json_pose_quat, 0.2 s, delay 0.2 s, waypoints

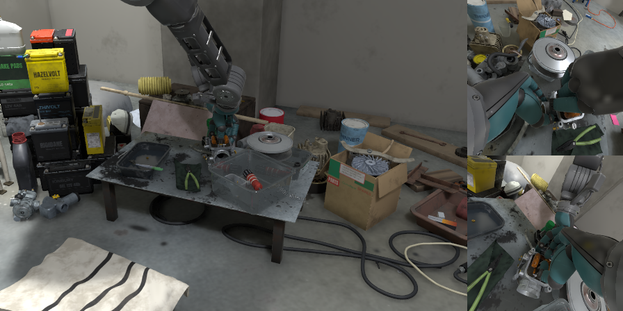R 478 28 93, 0 0 -100, -5 100 0, 2, tips 19 35 106, 18 59 107, 6 44 64, -10 43 56. L 477 65 60, -28 -70 -66, -89 -8 46, 17, tips 16 -24 124, 15 -67 125, 7 -45 63, -10 -43 56. Base. Camera 459 -1126 639, 4 89 -46, 100 -4 2
{"right": {"position": [0.478, 0.028, 0.093], "rotation": [0.000, 0.026, -1.000, 0.001], "gripper": 0.002, "thumb": [0.019, 0.035, 0.106], "index": [0.018, 0.059, 0.107], "middle": [0.006, 0.044, 0.064], "ring": [-0.010, 0.043, 0.056]}, "left": {"position": [0.477, 0.065, 0.060], "rotation": [0.396, 0.726, -0.551, 0.109], "gripper": 0.017, "thumb": [0.016, -0.024, 0.124], "index": [0.015, -0.067, 0.125], "middle": [0.007, -0.045, 0.063], "ring": [-0.010, -0.043, 0.056]}, "base": [0.000, 0.000, 0.000]}

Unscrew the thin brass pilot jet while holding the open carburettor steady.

{"right": {"position": [0.478, 0.028, 0.095], "rotation": [0.000, -0.066, -0.998, 0.001], "gripper": 0.003, "thumb": [0.018, 0.034, 0.106], "index": [0.018, 0.060, 0.107], "middle": [0.006, 0.043, 0.071], "ring": [-0.010, 0.041, 0.065]}, "left": {"position": [0.477, 0.067, 0.059], "gripper": 0.003, "thumb": [0.016, -0.034, 0.122], "index": [0.016, -0.060, 0.124], "ring": [-0.010, -0.043, 0.057]}, "base": [0.000, 0.000, -0.001]}
